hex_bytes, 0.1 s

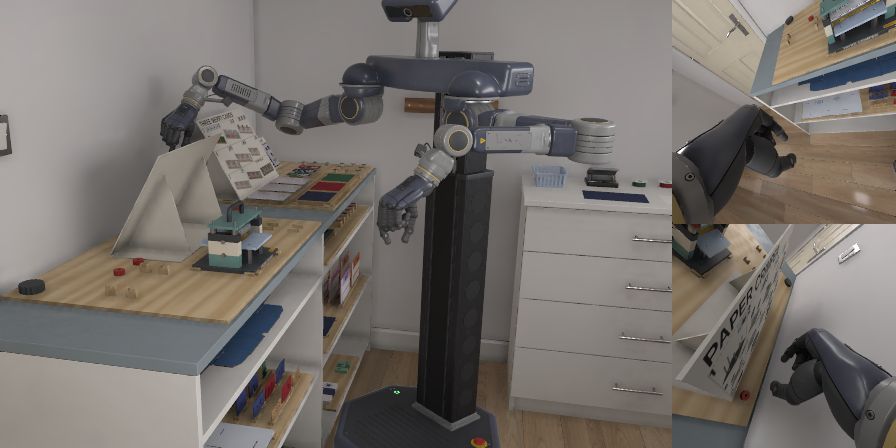R -461 351 2002, -22 97 8, -35 0 -94, 21, tips 15 22 124, 15 72 125, 6 43 74, -10 41 66, -22 39 60. L 134 426 1406, 1 100 0, 96 0 29, 12, tips 15 -28 124, 15 -66 125, 6 -44 74, -10 -40 66, -22 -39 59. Base. Camera 569, 0 27 96, 100 -1 0

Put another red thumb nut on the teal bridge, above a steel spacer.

79B7B69177DF7F6789C9F800800800800800800800800800800800800800800800800800800800800800DEF800800800800800800800800800800800800800800800800800800
